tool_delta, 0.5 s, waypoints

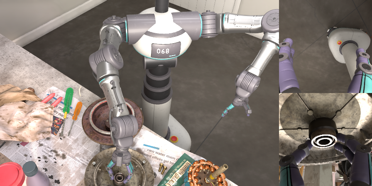R -57 788 401, -9 88 -46, 99 2 -16, 30, tips 0 -23 96, 8 19 97, -8 17 97. L 376 839 696, 0 100 0, -99 0 -11, 83, tips 0 50 96, 8 -49 97, -8 -49 97. Camera 825, 0 72 69, 100 0 0

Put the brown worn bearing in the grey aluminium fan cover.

R500500501500500500510t500494500i500506500m500505500 L500500500
